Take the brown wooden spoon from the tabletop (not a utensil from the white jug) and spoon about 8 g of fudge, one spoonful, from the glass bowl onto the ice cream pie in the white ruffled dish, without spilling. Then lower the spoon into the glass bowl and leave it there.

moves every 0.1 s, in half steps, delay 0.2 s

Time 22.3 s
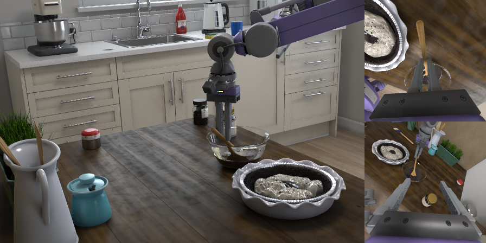C516 R561554618442552438419468549080e682499600 L521601546500600501409500542009e619511526

hold
hold
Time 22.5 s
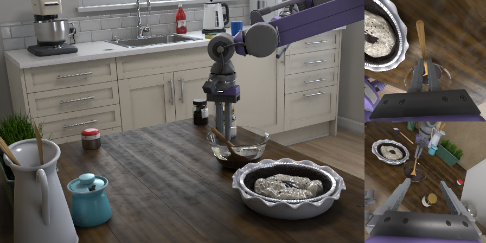C516 R561554618442552438419468549080e682499600 L521601546500600501409500542020e619511526

hold
hold
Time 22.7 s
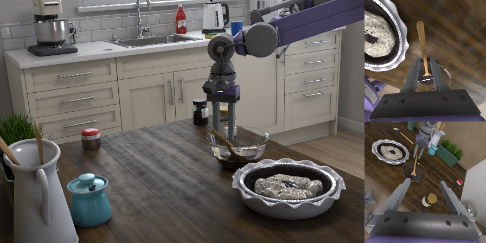C516 R561554618442552438419468549080e682499600 L521601546500600501409500542044e619511526

hold
L500492500
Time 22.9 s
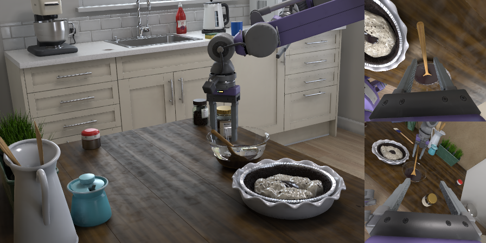C516 R561554618442552438419468549080e682499600 L521601546500600501409500542044e619511526

L500480500
L501462503505500498500
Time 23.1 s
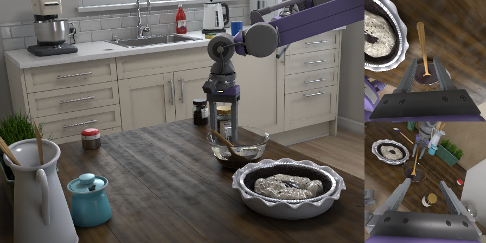C516 R561554618442552438419468549080e682499600 L521601546500600501409500542044e620511526

L501446503513500494500
L503444503518500491500
